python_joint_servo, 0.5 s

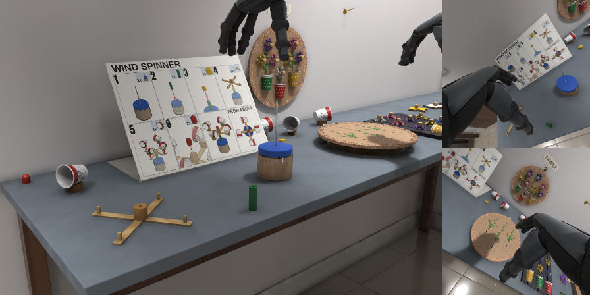R joints 13 16 -14 143 7 -115 26, 454 -193 256, 0 0 -100, 100 0 0, 96, tips 17 -13 122, 29 106 124, 6 107 125, -18 107 121. L joints -39 97 41 132 69 -59 49, 494 372 308, 5 4 -100, -100 -7 -5, 96, tips 17 13 122, 29 -106 123, 6 -107 125, -18 -107 121. Torso joints 668. Base. Camera -100 936 360, 75 -60 -28, -62 -78 -1
right.servo_j([0.224, 0.280, -0.247, 2.489, 0.122, -2.008, 0.451])
right.gripper.move(0.096)
right.move_thumb(0.017, -0.013, 0.122)
right.move_index(0.029, 0.106, 0.124)
right.move_middle(0.006, 0.107, 0.125)
right.move_ring(-0.018, 0.107, 0.121)
left.servo_j([-0.681, 1.692, 0.714, 2.312, 1.198, -1.023, 0.859])
left.gripper.move(0.096)
left.move_thumb(0.017, 0.013, 0.122)
left.move_index(0.029, -0.106, 0.123)
left.move_middle(0.006, -0.107, 0.125)
left.move_ring(-0.018, -0.107, 0.121)
torso.move(0.668)
base.move(0.000, 0.000, 0.000)

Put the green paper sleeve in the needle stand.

right.servo_j([0.225, 0.292, -0.247, 2.490, 0.133, -2.005, 0.462])
left.servo_j([-0.452, 1.287, 0.354, 2.266, 0.947, -1.090, 0.601])
